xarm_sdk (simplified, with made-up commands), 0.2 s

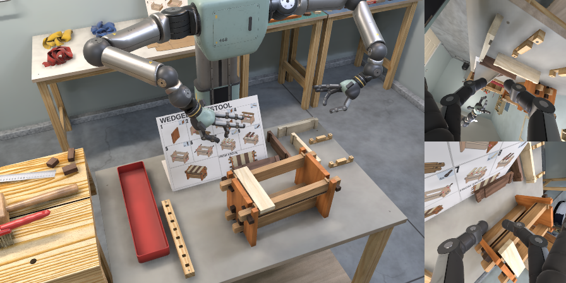R 481 -199 1080, 14 56 -82, 27 77 57, 22, tips 0 -21 145, 23 103 129, 0 18 147, -23 102 129. L 365 353 993, 0 -80 -60, 92 23 -31, 26, tips 0 23 145, 23 -102 129, 0 -21 147, -23 -103 129. Base. Camera 1514 -569 1995, -72 24 -65, 33 94 -3
right.set_servo_cartesian([481.5, -199.2, 1080.0, 145.0, -2.4, 162.4])
right.set_gripper_position(145)
right.move_thumb(0.0, -20.8, 145.2)
right.move_index(23.0, 102.7, 129.0)
right.move_middle(0.0, 18.5, 146.9)
right.move_ring(-23.0, 102.5, 129.3)
left.set_servo_cartesian([364.8, 353.0, 993.4, -152.5, 47.9, 125.2])
left.set_gripper_position(178)
left.move_thumb(0.0, 23.0, 144.8)
left.move_index(23.0, -102.5, 128.9)
left.move_middle(0.0, -21.2, 146.8)
left.move_ring(-23.0, -102.5, 129.1)
base.move(0.0, 0.0, 0.0)

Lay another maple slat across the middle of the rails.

right.set_servo_cartesian([481.4, -199.0, 1080.0, 145.0, -2.4, 162.4])
right.set_gripper_position(147)
right.move_thumb(0.0, -21.1, 145.3)
right.move_ring(-23.0, 102.5, 129.5)
left.set_servo_cartesian([344.9, 360.9, 964.5, -166.9, 43.8, 102.2])
left.move_thumb(0.0, 23.1, 144.8)
left.move_middle(0.0, -21.1, 146.0)
left.move_ring(-23.0, -103.0, 129.5)
base.move(0.0, 0.1, 0.0)
